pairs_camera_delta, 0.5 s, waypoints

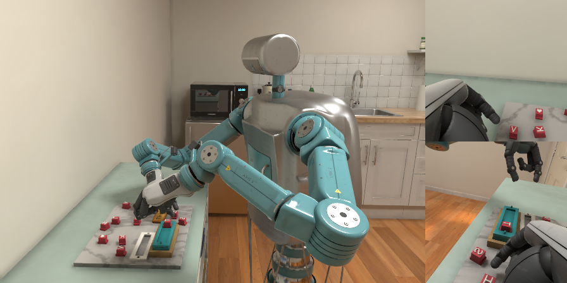R -122 211 1066, 53 84 12, -14 23 -96, 19, tips 16 24 124, 16 71 125, 6 43 74. L -148 172 834, -32 68 66, 84 -12 53, 29, tips 15 -16 124, 15 -77 125, 7 -43 74. Base. Camera 490, 1 -97 -23

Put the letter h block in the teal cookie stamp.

R: position x=+0 y=+5 z=+2 rotation rx=-0.1 ry=+0.0 rz=+0.1 grip=-10 thumb thumb_x=+0 thumb_y=+7 thumb_z=+0 index index_x=+0 index_y=-6 index_z=+0 middle middle_x=+0 middle_y=+1 middle_z=+0 | L: position x=+0 y=+0 z=+0 grip=-1 thumb thumb_x=+0 thumb_y=+0 thumb_z=+0 index index_x=+0 index_y=+0 index_z=+0 middle middle_x=+0 middle_y=+0 middle_z=+0 | base forward=+0 left=+0 turn_left=+0.0
